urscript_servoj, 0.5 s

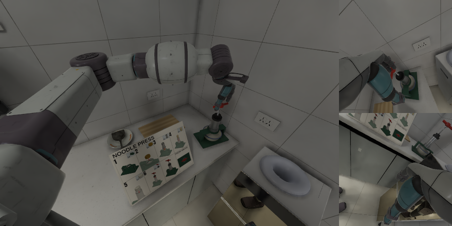R joints -34 12 22 138 48 -73 -42, 244 -300 25, -1 0 -100, 82 58 -1, 119, tips 21 -14 152, 30 130 154, 6 130 154. L joints 100 29 -87 103 64 -70 53, 689 -66 409, 1 0 -100, -91 42 0, 90, tips 21 -3 153, 30 -113 155, 5 -113 154. Torso joints 569. Base. Head 18 38. Camera 108 27 755, 74 25 -62, 31 -95 0
servoj([-0.5874, 0.2100, 0.3917, 2.4010, 0.8340, -1.2760, -0.7413]) # right
rq_move(0) # right
set_thumb([0.021, -0.014, 0.152]) # right
set_index([0.030, 0.130, 0.154]) # right
set_middle([0.006, 0.130, 0.154]) # right
servoj([1.7390, 0.5132, -1.5155, 1.8030, 1.1225, -1.2263, 0.9300]) # left
rq_move(62) # left
set_thumb([0.021, -0.003, 0.153]) # left
set_index([0.030, -0.113, 0.155]) # left
set_middle([0.005, -0.113, 0.154]) # left
set_torso([0.569])
set_base([0.000, 0.000, 0.0000])
set_head([0.3188, 0.6703])

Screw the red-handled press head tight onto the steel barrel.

halt
